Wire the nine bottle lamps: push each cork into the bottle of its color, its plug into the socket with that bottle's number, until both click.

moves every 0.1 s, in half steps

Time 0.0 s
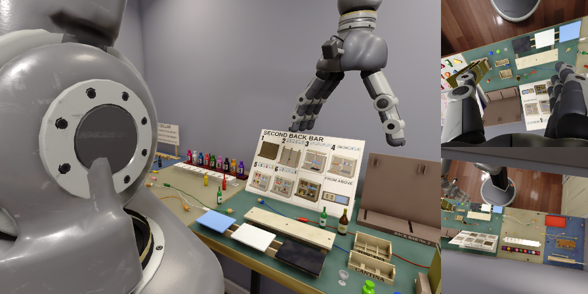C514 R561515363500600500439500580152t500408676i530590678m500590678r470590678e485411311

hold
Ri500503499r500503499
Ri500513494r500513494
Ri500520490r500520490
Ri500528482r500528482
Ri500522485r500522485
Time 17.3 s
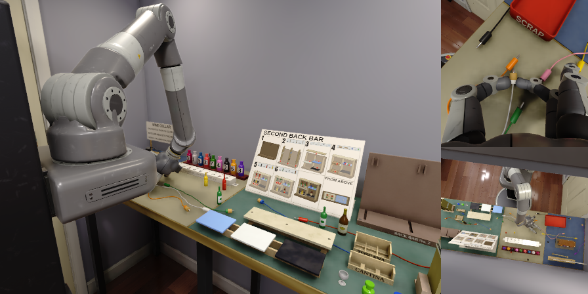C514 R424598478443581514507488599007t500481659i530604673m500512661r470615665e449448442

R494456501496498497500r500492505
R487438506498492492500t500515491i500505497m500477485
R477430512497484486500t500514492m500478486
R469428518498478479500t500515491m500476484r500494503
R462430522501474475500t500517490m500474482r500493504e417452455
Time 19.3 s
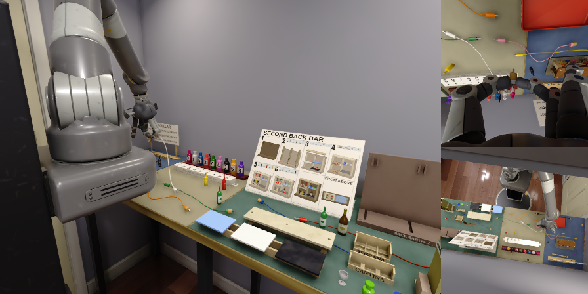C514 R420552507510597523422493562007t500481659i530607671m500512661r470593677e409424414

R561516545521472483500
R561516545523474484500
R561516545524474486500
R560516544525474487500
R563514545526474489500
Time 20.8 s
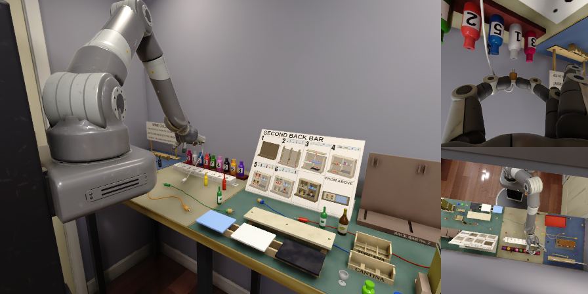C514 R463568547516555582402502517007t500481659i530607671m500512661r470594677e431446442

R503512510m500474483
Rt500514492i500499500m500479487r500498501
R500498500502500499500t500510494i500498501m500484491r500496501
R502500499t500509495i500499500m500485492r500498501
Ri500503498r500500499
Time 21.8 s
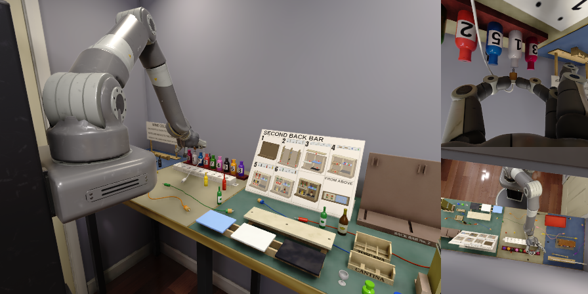C514 R463573548515554583402500518007t500481659i530602674m500512662r470593677e432451445

R500504500
R500506500r500501500
R500506500
R499506498t500510495m500485491r500501500
Rt500512494m500482489
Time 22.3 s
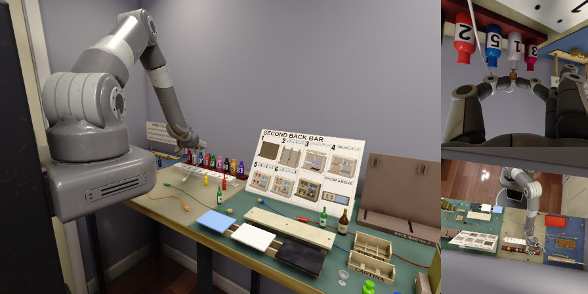C514 R463574548514554583402499518007t500481659i530602674m500512662r470594676e433452446

Rt500513493m500479487
Rt500515491m500477485
Rt500516490m500475483
R502506499t500518489m500473481
R502510499
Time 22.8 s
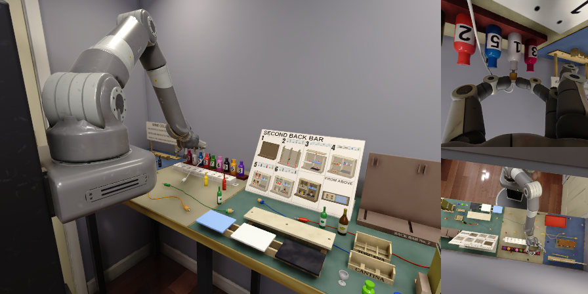C514 R463574548514554583402499518007t500481659i530602674m500512662r470594676e433452446

R502512499
hold
hold
hold
R501510497
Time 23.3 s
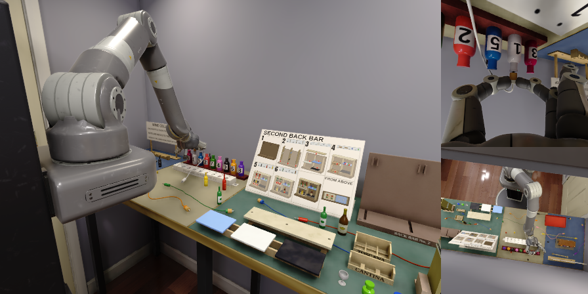C514 R463575548514554583402499518007t500482659i530602674m500512662r470594676e433452446

R501512497
hold
hold
hold
R500500500500500500500
hold
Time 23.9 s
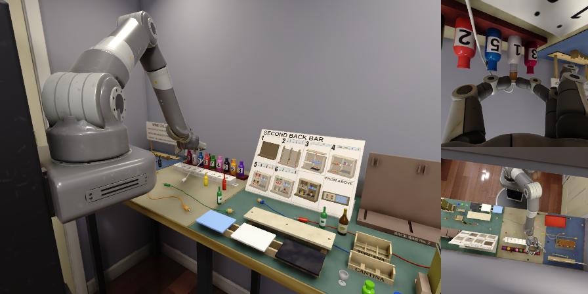C514 R463576548514553583402499518007t500482659i530602674m500512662r470594676e433453446

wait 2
Rt500513492i500504497m500479486
Rt500505498i500502499m500492496
Rt500499500i500501500m500501500
Rt500498500m500502500
Rt500496500m500504500
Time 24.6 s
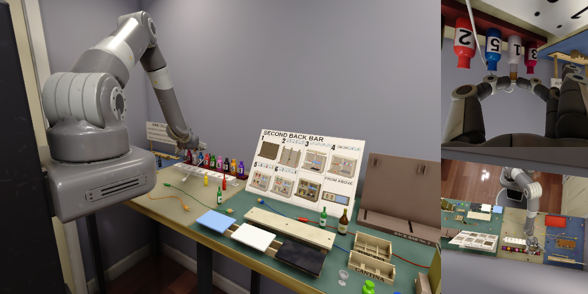C514 R463576548514553583402499518010t500480659i530602674m500513662r470594676e433453446

Rt500495500i500499500m500505500
Rt500492499i500511493m500510499r500515492
Rt500497499i500514491m500507499r500519489
Rt500499499i500514491m500504499r500524485
Ri500508494r500516489
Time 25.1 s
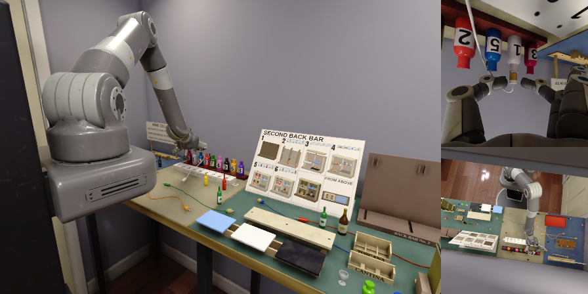C514 R463576548514553583402499518023t500475658i530615665m500522661r470615665e433453447

Rt500501499i500506495r500512491
Rt500501500i500507494
Rr500504497
R502504499
R504506498i500505496
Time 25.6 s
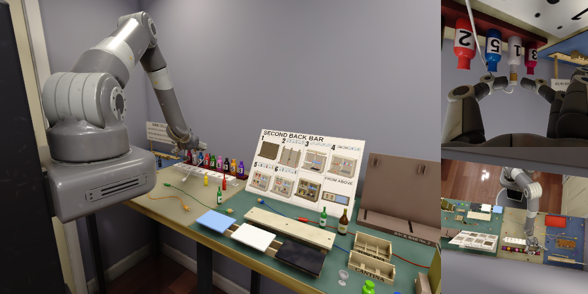C514 R463576548514553583402499518022t500476658i530620661m500522661r470623659e433453447

R502504499i500505496r500502498
hold
R499500498
Ri500502498
hold
hold
